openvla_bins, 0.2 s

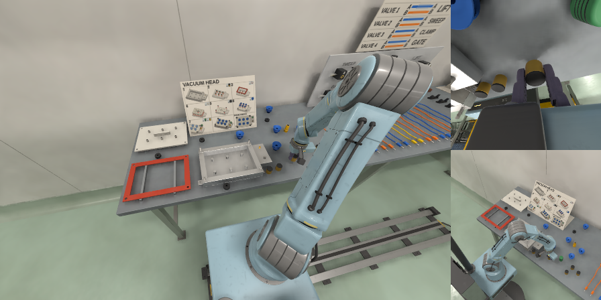R 328 36 743, 0 66 75, 100 -4 3, 26. Base. Camera 625, 0 -66 -75

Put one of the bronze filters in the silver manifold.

99 117 116 128 129 129 60 128 128 128
